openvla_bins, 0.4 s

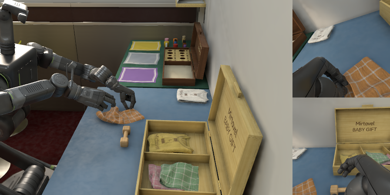R -171 23 1209, 35 41 84, 92 3 -40, 47, tips 15 16 124, 23 78 125, 6 78 125, -10 40 66, -22 39 60. L -88 56 1484, 13 96 24, -95 19 -25, 0, tips 13 -38 125, 22 -51 125, 5 -50 125, -10 -43 56, -22 -42 51. Base. Camera 1561, -1 -88 -47

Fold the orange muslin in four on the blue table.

128 128 128 128 128 128 124 128 128 128 128 128 128 128 128 128 128 128 128 128 128 128 130 114 124 128 128 128 0 127 133 132 129 125 130 128 125 129 128 128 128 128 128 128 128 128 128
